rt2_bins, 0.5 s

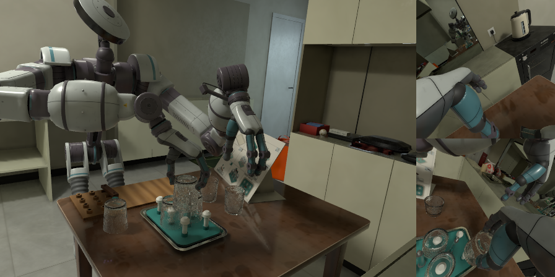R 736 93 215, 0 3 -100, 71 71 2, 63, tips 21 16 153, 33 99 155, 9 100 155. L 873 187 310, -2 -6 -100, -100 -1 2, 102, tips 22 3 153, 34 -119 155, 9 -119 155. Base. Camera 1494 -330 572, -81 53 -24, 53 85 7

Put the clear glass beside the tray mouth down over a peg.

0 122 135 101 124 127 129 151 128 128 128 128 128 128 128 128 128 128 128 128 128 128 128 36 128 128 128 128 128 128 128 128 128 128 128 128
